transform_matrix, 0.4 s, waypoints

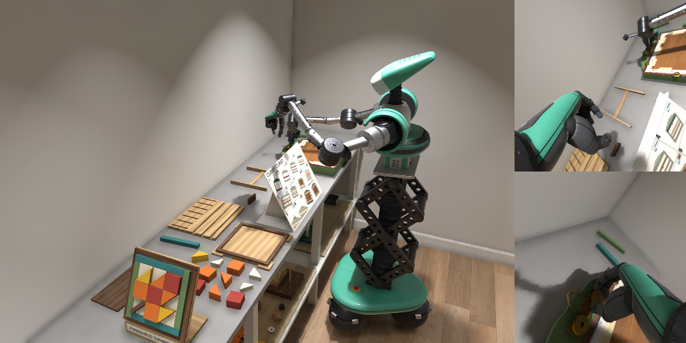R 651 -311 75, 0 0 -100, 20 -98 0, 18, tips 15 30 124, 24 63 125, 6 62 125, -10 43 56, -22 41 51. L 532 237 350, 0 0 -100, -82 57 0, 20, tips 15 -22 124, 15 -71 125, 6 -43 74, -10 -41 66, -21 -39 60. Base. Camera -193 2071 1089, 37 -82 -43, -91 -41 0
right matrix: 0.979 0.203 -0.002 0.651 0.203 -0.979 0.002 -0.311 -0.002 -0.002 -1.000 0.075; gripper: 0.018; thumb: 0.015 0.030 0.124; index: 0.024 0.063 0.125; middle: 0.006 0.062 0.125; ring: -0.010 0.043 0.056; little: -0.022 0.041 0.051
left matrix: -0.568 -0.823 0.000 0.532 -0.823 0.568 -0.002 0.237 0.002 -0.001 -1.000 0.350; gripper: 0.020; thumb: 0.015 -0.022 0.124; index: 0.015 -0.071 0.125; middle: 0.006 -0.043 0.074; ring: -0.010 -0.041 0.066; little: -0.021 -0.039 0.060
base: 0.000 0.000 0.000

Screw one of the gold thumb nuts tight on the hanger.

right matrix: 0.825 0.565 -0.004 0.652 0.565 -0.825 0.007 -0.311 0.000 -0.008 -1.000 0.074; gripper: 0.024; thumb: 0.014 0.026 0.125; index: 0.024 0.066 0.126; middle: 0.006 0.065 0.125; little: -0.021 0.041 0.051
left thumb: 0.015 -0.023 0.124; index: 0.015 -0.072 0.125; middle: 0.006 -0.044 0.074; ring: -0.010 -0.041 0.065
